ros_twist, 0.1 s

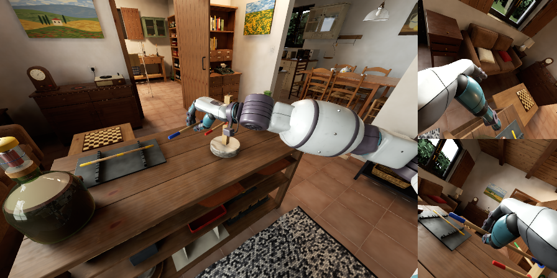R 734 -218 254, 55 26 -79, 73 30 61, 7, tips 21 44 153, 33 71 155, 9 71 154. L 649 532 358, 78 -36 -51, -23 -92 31, 119, tips 21 14 152, 30 -130 154, 6 -130 154. Base. Camera 244 -39 525, 75 -37 -55, -44 -90 0

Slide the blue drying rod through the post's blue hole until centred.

right_twist: {linear: {x: 0.002, y: -0.016, z: 0.005}, angular: {x: 0.00, y: 0.00, z: 0.00}}
right_gripper: {position: 0.000}
right_thumb: {thumb_x: 0.000, thumb_y: 0.000, thumb_z: 0.000}
right_index: {index_x: 0.000, index_y: 0.000, index_z: 0.000}
right_middle: {middle_x: 0.000, middle_y: 0.000, middle_z: 0.000}
left_twist: {linear: {x: 0.000, y: 0.000, z: 0.000}, angular: {x: 0.00, y: 0.00, z: 0.00}}
left_gripper: {position: 0.119}
left_thumb: {thumb_x: 0.000, thumb_y: 0.000, thumb_z: 0.000}
left_index: {index_x: 0.000, index_y: 0.000, index_z: 0.000}
left_middle: {middle_x: 0.000, middle_y: 0.000, middle_z: 0.000}
cmd_vel: {linear: {x: 0.000, y: 0.000}, angular: {z: 0.00}}
